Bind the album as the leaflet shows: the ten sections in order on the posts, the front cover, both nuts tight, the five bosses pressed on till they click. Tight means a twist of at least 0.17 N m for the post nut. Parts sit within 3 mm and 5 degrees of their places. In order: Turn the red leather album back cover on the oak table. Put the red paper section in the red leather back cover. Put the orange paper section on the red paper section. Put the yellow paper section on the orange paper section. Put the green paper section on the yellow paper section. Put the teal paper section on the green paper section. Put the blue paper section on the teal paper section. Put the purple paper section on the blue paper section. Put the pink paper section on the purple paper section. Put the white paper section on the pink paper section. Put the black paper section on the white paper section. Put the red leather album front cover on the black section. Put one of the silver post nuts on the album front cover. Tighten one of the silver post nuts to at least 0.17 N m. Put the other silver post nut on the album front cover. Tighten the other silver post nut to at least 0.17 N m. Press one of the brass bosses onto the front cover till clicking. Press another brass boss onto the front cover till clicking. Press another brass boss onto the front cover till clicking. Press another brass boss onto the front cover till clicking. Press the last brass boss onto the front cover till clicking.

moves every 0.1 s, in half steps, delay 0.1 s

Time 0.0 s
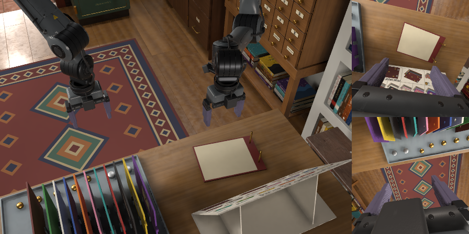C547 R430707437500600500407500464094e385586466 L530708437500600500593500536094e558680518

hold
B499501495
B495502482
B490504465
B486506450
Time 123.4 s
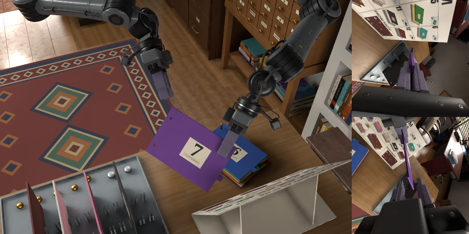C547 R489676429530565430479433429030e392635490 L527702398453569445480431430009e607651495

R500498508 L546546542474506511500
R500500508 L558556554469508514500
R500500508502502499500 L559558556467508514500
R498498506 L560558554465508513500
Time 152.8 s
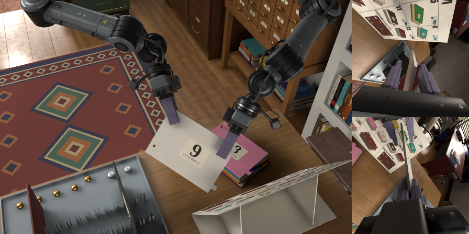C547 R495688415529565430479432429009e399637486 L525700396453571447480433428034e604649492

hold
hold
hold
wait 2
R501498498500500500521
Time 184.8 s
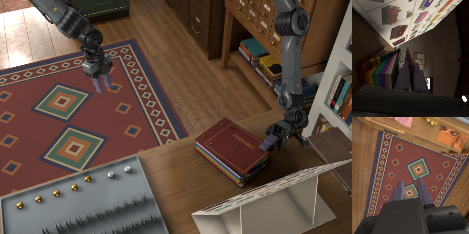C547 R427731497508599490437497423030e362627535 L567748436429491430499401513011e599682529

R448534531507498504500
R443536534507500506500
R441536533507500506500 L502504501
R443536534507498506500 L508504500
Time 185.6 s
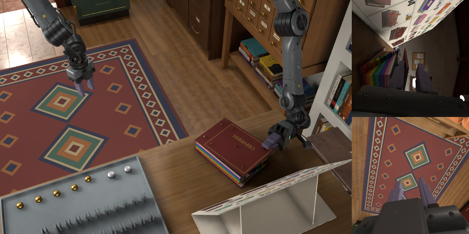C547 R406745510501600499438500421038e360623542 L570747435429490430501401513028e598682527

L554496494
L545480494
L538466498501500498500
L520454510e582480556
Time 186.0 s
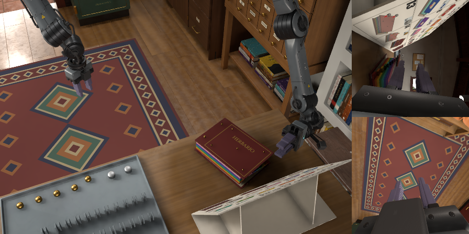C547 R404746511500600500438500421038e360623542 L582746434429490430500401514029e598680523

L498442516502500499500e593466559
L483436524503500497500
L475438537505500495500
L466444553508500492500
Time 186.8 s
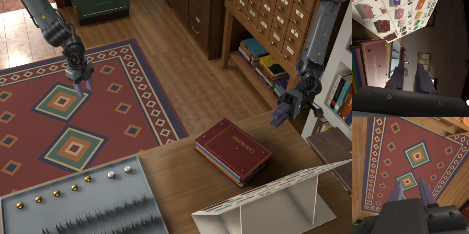C547 R405746511500600500438500421038e360623542 L573725451429505430490401504029e635657544

L485496517502502499500
hold
hold
hold
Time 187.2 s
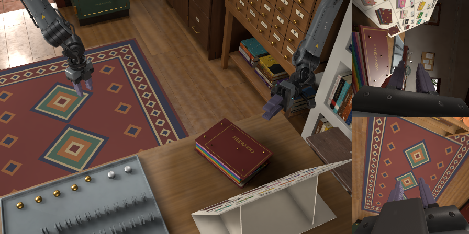C547 R405746511500600500438500421038e360623542 L570724456429508430487401501029e637653546

R500498500 L500496500
R500486500e501484496 L500486500e500486500
R500470500e501468496 L500470500e500470500
R499458498e500458500 L500458500e500458500
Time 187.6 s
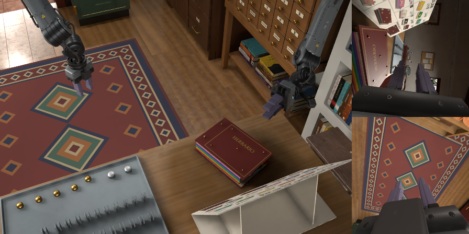C547 R405745511500600500438500421038e360622542 L570722456429508430487401501029e638652546

R500458500e500458500 L500458500e500458500
R499466502e501462498 L500466500e498464499
R500480500 L500480500e498478499
hold
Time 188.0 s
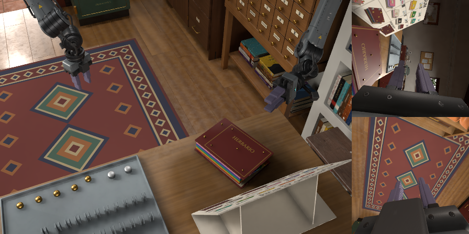C547 R405736511500600500438500421038e360613541 L570714456429508430487401501029e637643546

hold
hold
hold
hold
B500499503
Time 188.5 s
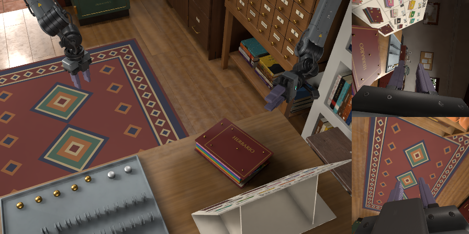C547 R405735511500600500438500421038e360612541 L570713456429508430487401501029e637642546

B501497511
B501494521
B502491531
B503488541
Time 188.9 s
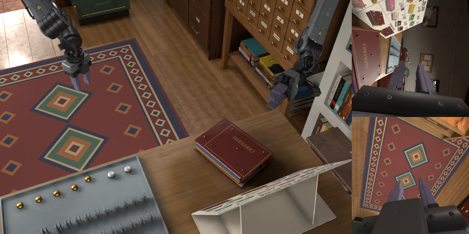C547 R406735505500600500443500418038e359612532 L574713460433508426487401501029e636642553

B504485551
B504483559
B505481565
B505480570
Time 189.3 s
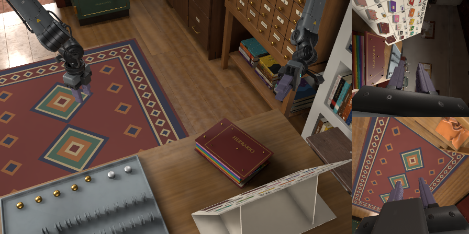C547 R409735489500600500456500410038e359612513 L582713469445508417487401499029e631642568

B506479574
B506478577
B506477578
B506478578
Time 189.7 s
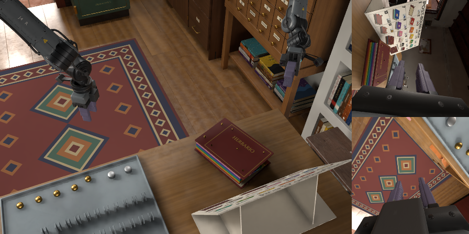C547 R420735466500600500478500403038e365612479 L593713487465508407488401496029e618642593

B506478577
B506479573
B505480569
B504482563
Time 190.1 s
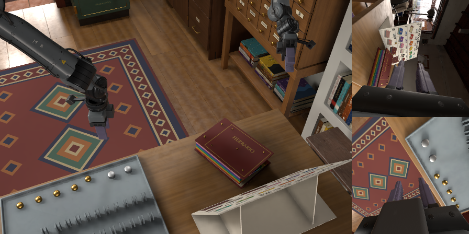C547 R435735446500600500500500400038e380612445 L599713506487508401489401493029e599642616

B504484555
B504487547
B503489538
B502492529
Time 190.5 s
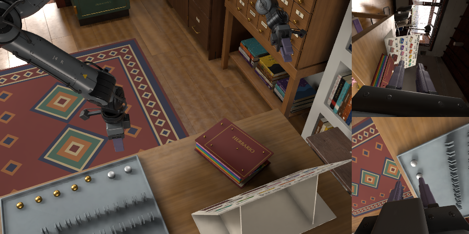C547 R449735434500600500517500401038e395612423 L600713519504508400490401491029e581642629

B501495518
B500498508
hold
hold
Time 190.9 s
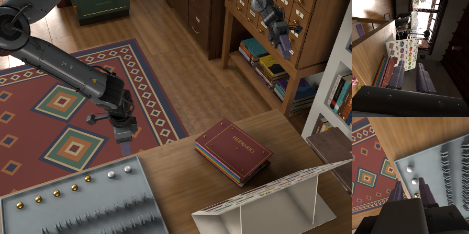C547 R453735431500600500521500402038e401612416 L600713524508508401491401491029e575642633

hold
hold
R498512499
R498526499
R498542501
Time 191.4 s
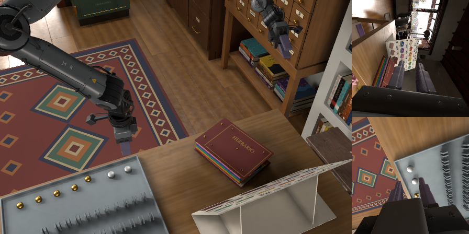C547 R453737431500600500521500402038e402613416 L600713524508508401491401491029e575642633

R498554501
R496562499
R496564499
R496562499
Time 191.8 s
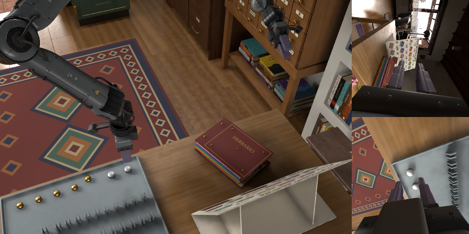C547 R452747431500600500521500402038e405620416 L600713524508508401491401491029e575642633

R496560501
R498554499
R498548499
R498536499
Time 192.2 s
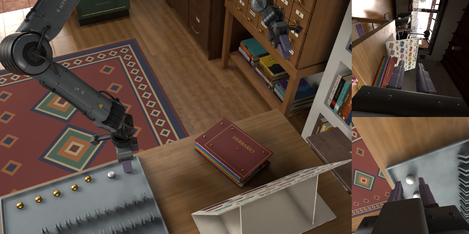C547 R452761431500600500521500402038e409629417 L600713524508508401491401491029e575642633

R499522502
R500510500
hold
hold
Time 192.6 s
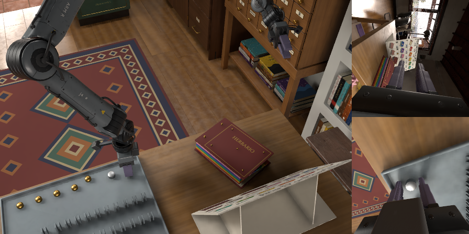C547 R452766431500600500521500402038e411633418 L600713524508508401491401491029e575642633

hold
R500500500500500500462
hold
hold
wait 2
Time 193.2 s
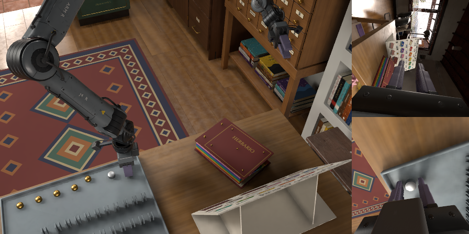C547 R452766431500600500521500402028e411633418 L600713524508508401491401491029e575642633

hold
hold
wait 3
R500492500
R500482500500498500500
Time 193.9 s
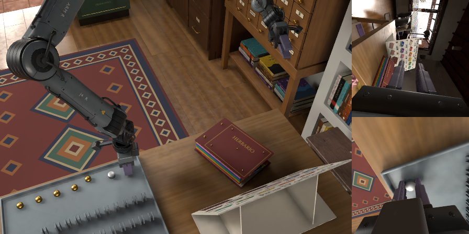C547 R452766431500600500521500402023e411632418 L600713524508508401491401491029e575642633

R504464501500490500500
R512444503500478500500
R519430505500464500500
R526428509502450501500
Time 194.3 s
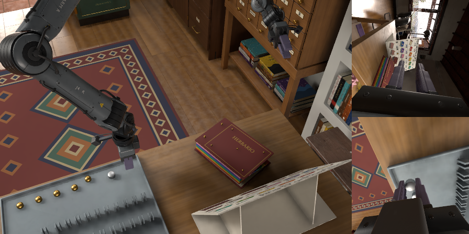C547 R454754432500600500537500407023e408625417 L600713524508508401491401491029e575642633

R530440512502440501500
R534462514500432500500
R537482515500428500500e526506491
R541494516500424500500
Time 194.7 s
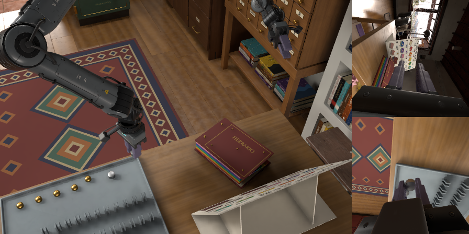C547 R460745435500600500573500431023e408622415 L600713524508508401491401491029e575642633

R542500514500422500500
R539502517500422500500
R539500515500420500500
R539500515500420500500
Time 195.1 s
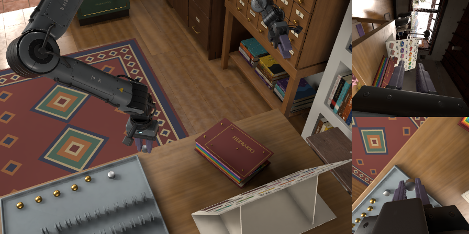C547 R470745438500600500600500492023e417627413 L600713524508508401491401491029e575642633

R540500513500422500500
R539500515500422500500e544514492
R541500516500420500500
R541500516500422500500
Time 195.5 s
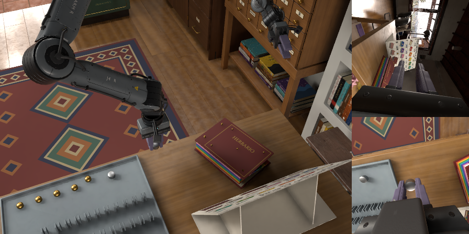C547 R478745441500600500590500543023e423629412 L600713524508508401491401491029e575642633

R539500515500422500500
R539498515500420500500
R539498515500420500500
R541498516500422500500
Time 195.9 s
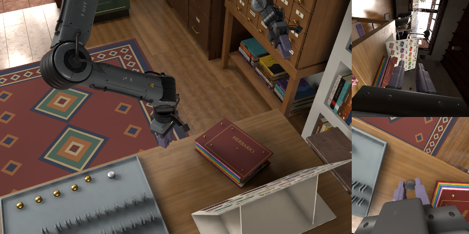C547 R487745445500600500549500587023e432632411 L600713524508508401491401491029e575642633

R539498515500422500500
R539498515500422500500e553498496
R539498515500420500500
R541496516500420500500
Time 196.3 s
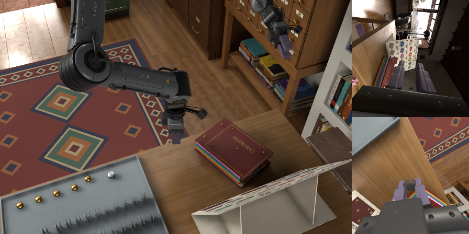C547 R495745448500600500491500600023e443633411 L600713524508508401491401491029e575642633

R539496515500422500500
R539498515500422500500
R541498516500422500500
R539498515500420500500
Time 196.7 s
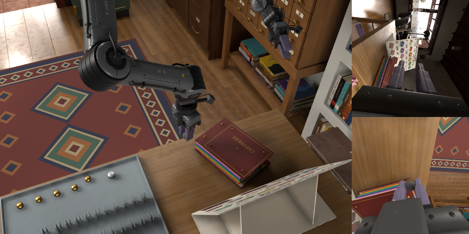C547 R505744452500600500430500572023e457633411 L600713524508508401491401491029e575642633

R539496515502420501500
R540494513500422500500
R539492515500422500500
R539490515500422500500
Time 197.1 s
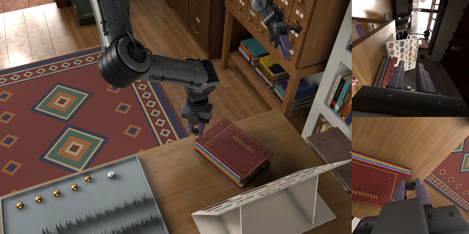C547 R513743455500600500404500526023e466632413 L600713524508508401491401491029e575642633

R534490512500432500500
R524490509500450500500
R513494506500470500500
hold
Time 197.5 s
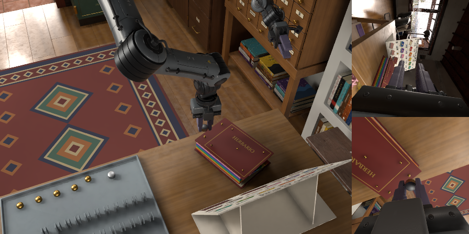C547 R519741457500600500402500481023e475628414 L600713524508508401491401491029e575642633

hold
R500500500
R500500500500500500500
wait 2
R500512500
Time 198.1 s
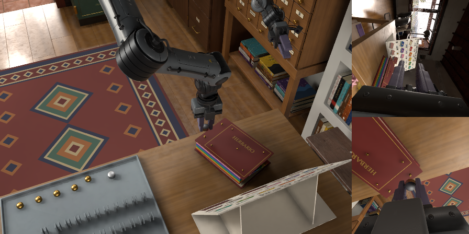C547 R520741457500600500402500479023e476628415 L600713524508508401491401491029e575642633

R500526500
R500532500
R500530500
R500524500
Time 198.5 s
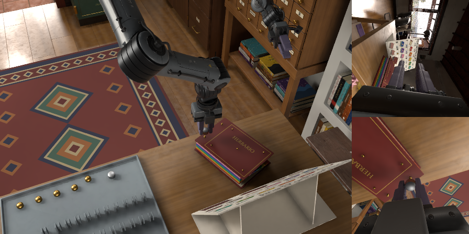C547 R520746457500600500402500479023e477631416 L600713524508508401491401491029e575642633

R500518500
R500512500
R500508500
R500506500
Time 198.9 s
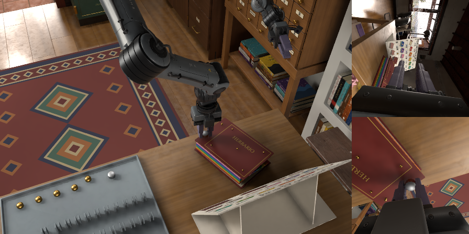C547 R520750457500600500402500479023e477633417 L600713524508508401491401491029e575642633

R500506500
R500508500
R500508500
hold
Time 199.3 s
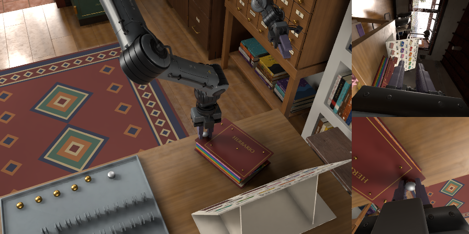C547 R520752457500600500402500479024e477634418 L600713524508508401491401491029e575642633

hold
R500502500500546500500
R500502500500592500500
R500502500500610500500
